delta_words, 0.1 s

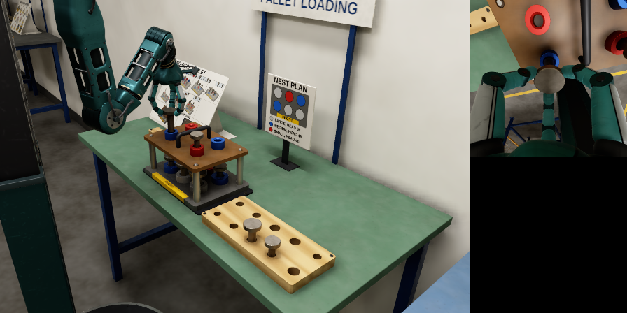R -205 447 1232, 0 100 0, -10 0 -99, 41, tips 0 -28 152, 26 15 152, -24 14 152. Base. Camera 1511, 1 45 90, 100 -1 0

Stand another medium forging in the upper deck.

R right 1 down 10 tipaway 0 close 15t500523490i471483484m527484485 B500500500
